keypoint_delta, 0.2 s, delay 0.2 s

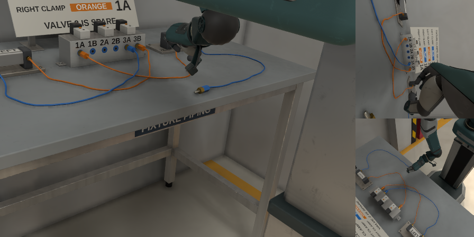R 44 273 937, 23 71 67, -77 -29 57, 15, tips 17 26 106, 17 68 108, 6 44 74. Camera 358, 4 43 90, 100 -9 0

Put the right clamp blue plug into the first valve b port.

R533504476478506503484488513t500500500i500500500m500499500
